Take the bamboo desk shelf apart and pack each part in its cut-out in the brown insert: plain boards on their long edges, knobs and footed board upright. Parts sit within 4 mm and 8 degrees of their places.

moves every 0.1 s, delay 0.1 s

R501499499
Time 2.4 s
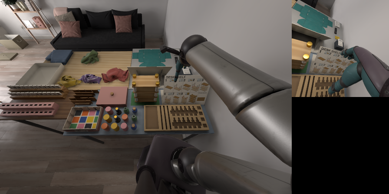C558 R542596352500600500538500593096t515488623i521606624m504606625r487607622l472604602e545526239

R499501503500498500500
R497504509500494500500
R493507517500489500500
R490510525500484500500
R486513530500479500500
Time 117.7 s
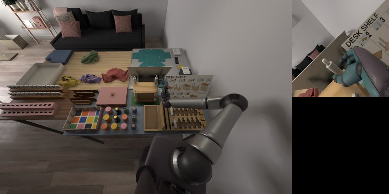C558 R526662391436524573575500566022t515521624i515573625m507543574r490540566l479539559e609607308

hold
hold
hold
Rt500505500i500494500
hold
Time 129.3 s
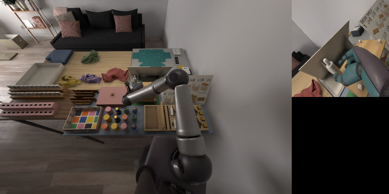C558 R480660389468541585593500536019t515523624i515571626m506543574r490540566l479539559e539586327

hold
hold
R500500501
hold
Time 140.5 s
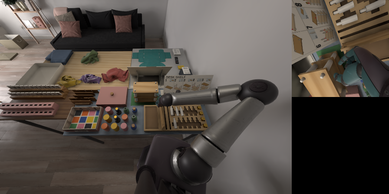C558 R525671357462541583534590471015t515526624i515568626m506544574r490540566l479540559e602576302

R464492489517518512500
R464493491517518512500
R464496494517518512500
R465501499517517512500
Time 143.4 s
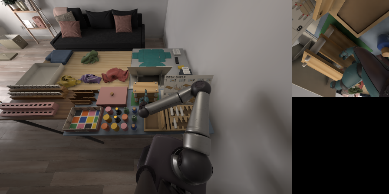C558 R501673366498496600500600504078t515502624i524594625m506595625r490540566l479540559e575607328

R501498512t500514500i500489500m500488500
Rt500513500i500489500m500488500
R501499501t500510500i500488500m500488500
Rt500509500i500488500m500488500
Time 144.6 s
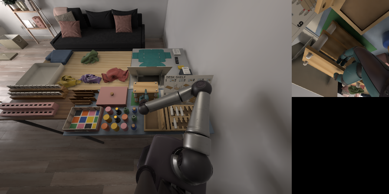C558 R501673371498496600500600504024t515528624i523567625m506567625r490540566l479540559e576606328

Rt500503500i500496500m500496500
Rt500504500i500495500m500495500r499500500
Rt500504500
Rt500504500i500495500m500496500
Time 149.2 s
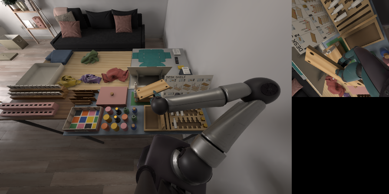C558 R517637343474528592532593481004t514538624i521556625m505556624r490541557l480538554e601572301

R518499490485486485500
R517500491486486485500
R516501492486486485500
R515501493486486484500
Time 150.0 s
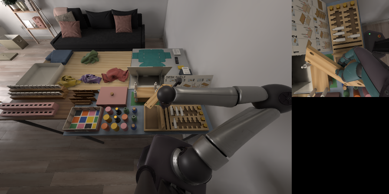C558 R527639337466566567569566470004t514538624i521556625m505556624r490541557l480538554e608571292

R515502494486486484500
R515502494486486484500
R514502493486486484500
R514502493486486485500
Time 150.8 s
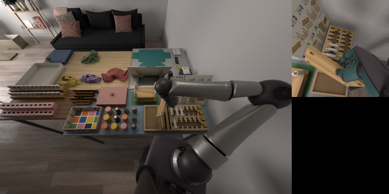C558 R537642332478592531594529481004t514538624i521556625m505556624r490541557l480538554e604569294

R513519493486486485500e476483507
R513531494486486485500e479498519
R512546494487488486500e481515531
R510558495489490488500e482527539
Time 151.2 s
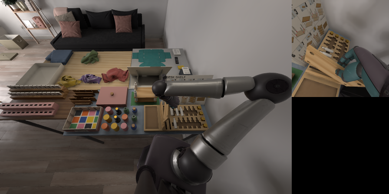C558 R537648330491599514599510493004t514538624i521556625m505556624r490541557l480538554e592561296

R507564496493493492500e485534539
R504563496496495495500e487538537
R503553496498497497500e490533529
R502541497
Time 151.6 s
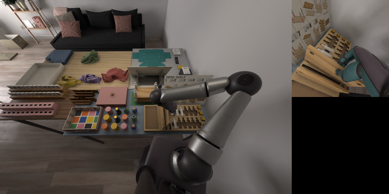C558 R544670329499600505600500501004t515538624i521556625m505556624r490541557l480538554e591572308

R501525498
hold
hold
hold
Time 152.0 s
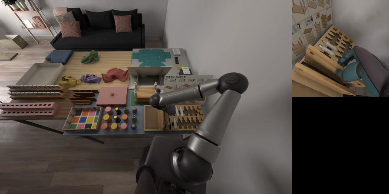C558 R545678329501600505600499502004t515538624i521556625m505556624r490541557l480538554e589579314

hold
R501503498502497501500
R501506498504494502500
R501506498504494502500
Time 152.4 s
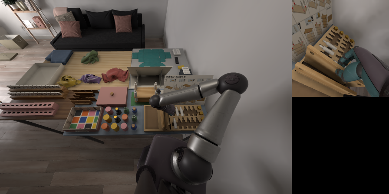C558 R545679329500600506600500503004t515538624i521556625m505556624r490541557l480538554e589579314

R501503498503496502500
R500501499
hold
hold
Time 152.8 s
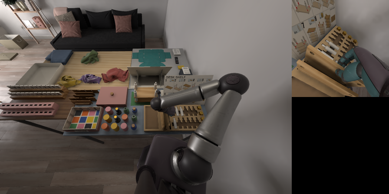C558 R544681329498600509600502507004t515538624i521557625m505556624r490541557l480538554e590580313

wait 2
R501499499
hold
R501502499
R501504499
R501505498
R501505496
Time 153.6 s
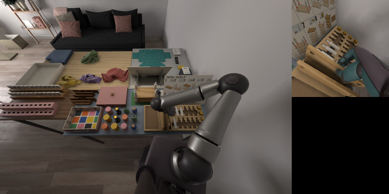C558 R545681329498600509600502508004t515538624i521557625m505556624r490541557l480538554e590580314

R501505494
R500505495
R500506496
R500506498
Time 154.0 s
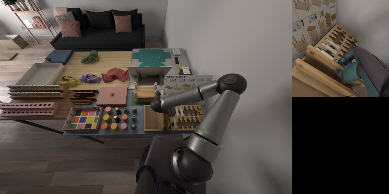C558 R545683328497600509600502508004t515538624i521557625m505556624r490541557l480538554e590581314

R501506499
R501506500499500500500
R501507501
R500507501
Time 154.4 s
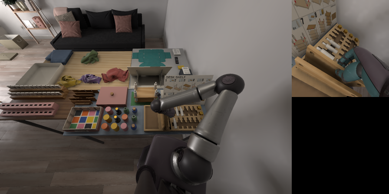C558 R545685328498600509600502508004t515538624i521557625m505556624r490541557l480538554e589583315

R500507501499500500500
R500506501498500500500
R501506501
R501506502498500500500
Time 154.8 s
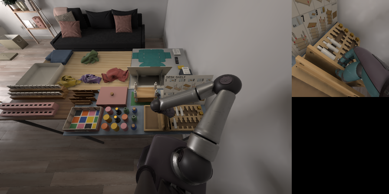C558 R545688328498600507600502508004t515538624i521557625m505556624r490541557l480538554e589585316

R501506501
hold
hold
R500499499
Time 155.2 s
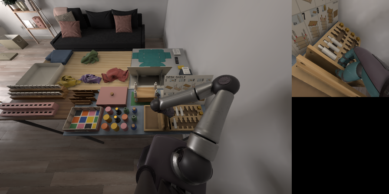C558 R545690329498600505600502508004t515538624i521556625m505556624r490541557l480538554e588586317

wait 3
R501499498
hold
Rt503523490i499488495m500489494l500500501
Rt500502500i500499500m500499500l500500501
Rt500498500i500502500m500502500l501500500
R500500499t500496500i500504500m500504500l501500500
hold
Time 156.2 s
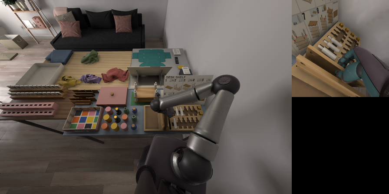C558 R545690329498600505600502508007t514535624i520558626m505557625r490542557l479538554e588586317

hold
R501495499t500498500i501500500r500499502l500500501
R501485498
R499474502503499500500i501500500m501500500r500499502l500500501
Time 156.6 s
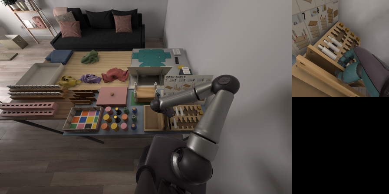C558 R545690329498600505600502508013t514533624i520561625m504560625r490541557l479538554e588586317

R495467509509497502500i502501500m501501500r500498503l500500502
R490467518515495503500r500500506l500501504
R487473524520493504500t501500500
R485480527522492504500i501500500m501501500r500501503e496489496
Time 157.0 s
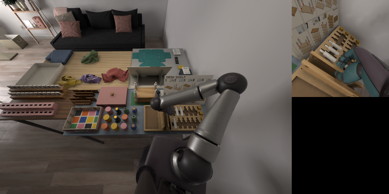C558 R543681332496599512599503510014t514532624i523561625m505561625r491539561l479538557e589579314

R484485529523492505500r500500502
R484489530523492505500l500501501
R485492531524492505500
R484494532524492505500r500500501
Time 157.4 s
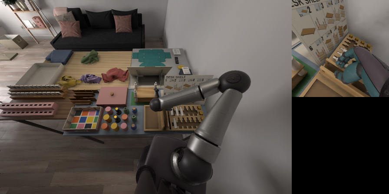C558 R538675342489593535598504520014t515532624i523561625m506562625r491540565l479539559e587576313

R483496533524491505500
R483498534524492505500
R482502537523492504500
R483507536520493504500e488524518
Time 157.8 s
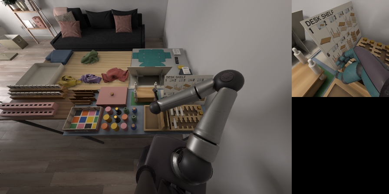C558 R533673353482582554596503528014t515532624i524561625m506562625r491540566l479539560e584577316

R485511533514495503500e490525516
R490512524509497502500
R494508514
hold
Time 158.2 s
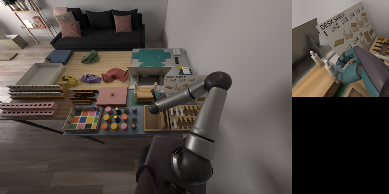C558 R527676366474568568593500535014t515532624i524561625m506562625r491540566l479539560e580585321

hold
hold
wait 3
Rt500499501i500502501
Rt500491502i500512502m499493495
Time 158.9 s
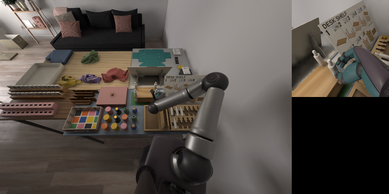C558 R526677367473567569593500536015t515532624i524561625m506562625r491540566l479539560e579586322

R501499499t499476503i498527503m499483479
Rt500464500i495536499m500481461
Rt500465497i495532496m501490458
Ri494519495m501498475
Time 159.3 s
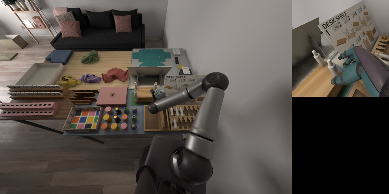C558 R526677367473567569593500536049t515504627i521593628m506542594r491540566l479539560e579586322

Rm500500490
Rt500496499i497502499m500501496
hold
hold
R499504504t500510501i499489501m500500499
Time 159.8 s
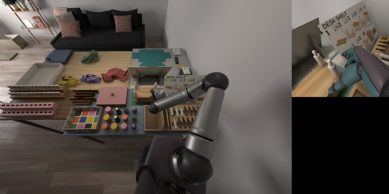C558 R526677367473567569593500536072t515488623i515605624m506543575r491540566l479539560e579586322

R497509509t500513502
R496513513t500514501i500487501
R496513513i500487500
R497509508t500505500i500487500
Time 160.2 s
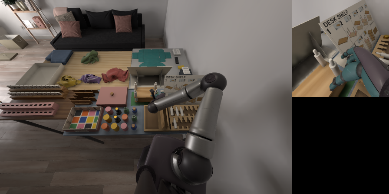C558 R525679370473567569593500536055t515499624i515594625m506543574r491540566l479539560e578588323

Ri500488500
Rt500502498i500489500
Rt500508499i500495500
Rt500510500i500495500
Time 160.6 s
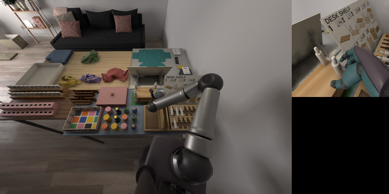C558 R525682372473567569593500536041t515504625i515578625m506543574r491540566l479539560e577590324

Rt500511500
Rt500499500i500498500
Rt501511499i502487498m500500499r500500499l500500499
Rt500504500i500499500m500501500r499500500l501500500
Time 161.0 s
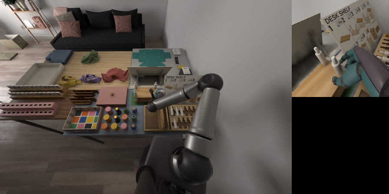C558 R525682372473567569593500536029t515515625i515574625m506543574r491540566l479539560e577590324

Ri500501500
Rt499504500i499499501m500500501r500500501
Ri500497500
Rt500505500i500496500
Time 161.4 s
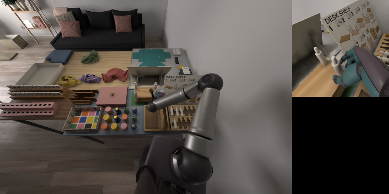C558 R525682372473567569593500536023t515520624i515571625m506544574r490540566l479539560e577590324

Rt500505500i500495500
Rt500504500
Rt500504500i500495500
Rt500504500i500495500
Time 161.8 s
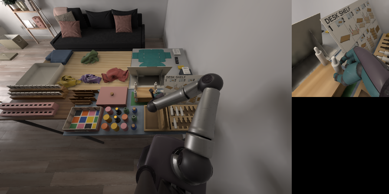C558 R525682372473567569593500536015t515525624i515566626m506543574r490540566l479539560e577590324

Rt500504500i500499500
Rt501505499i501493498m500500499r500500499l500500499
Rt501510497i502488496m500500497r500500497l500500497
Rt501514496i502485495
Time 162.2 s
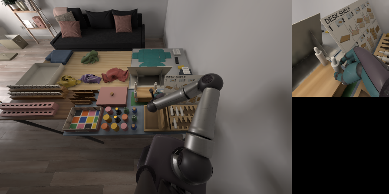C558 R525682372473567569593500536011t515528625i515564626m506543574r490540566l479539560e577590324

Rm500500497r500500497
R501496499t501514496i502485495m500500497r500500497l501500498
R501492499m500500497l501501498
R501484499m500500497r500500497l501501498
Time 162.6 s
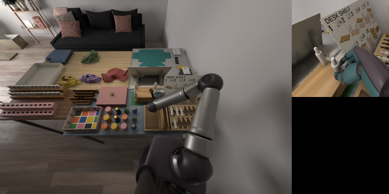C558 R525681372473567569593500536009t515528624i515562625m506544571r490540562l479539556e577590324

R501476499m500500497r500500497l500500498
R503464498498500499500
R507452496494500499500m500500497r500501497l500500498e515459475
R514450493488501498500e520453467
